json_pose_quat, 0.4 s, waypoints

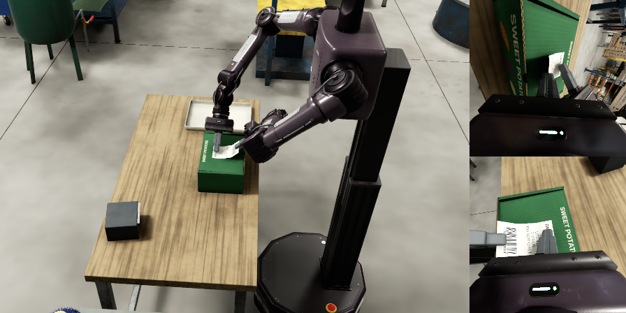R 459 -79 120, 7 71 -70, 100 -9 1, 0. L 372 -77 138, 74 0 -67, 67 0 74, 0. Base. Camera 354 1398 1332, 2 -76 -65, -100 -5 3
{"right": {"position": [0.459, -0.079, 0.120], "rotation": [0.257, -0.680, -0.624, -0.285], "gripper": 0.000}, "left": {"position": [0.372, -0.077, 0.138], "rotation": [0.285, 0.648, 0.646, 0.286], "gripper": 0.000}, "base": [0.000, 0.000, 0.000]}

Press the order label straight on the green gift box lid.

{"right": {"position": [0.459, -0.080, 0.116], "rotation": [0.258, -0.682, -0.624, -0.282]}, "left": {"position": [0.356, -0.077, 0.137], "rotation": [0.287, 0.648, 0.645, 0.288], "gripper": 0.016}}
